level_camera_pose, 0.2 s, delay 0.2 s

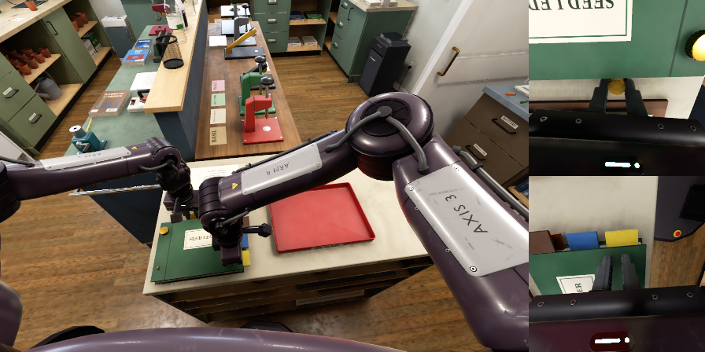R -82 618 220, 0 100 0, 13 0 -99, 13. L -239 650 359, 0 100 0, -100 0 -2, 23. Base. Head 4 50. Camera 664, 0 77 63, 100 0 0
R479655305500600500513500401013 L440662340500600500400500498023 B500500500 E500500

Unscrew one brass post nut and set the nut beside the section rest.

L440662340500600500400500498038
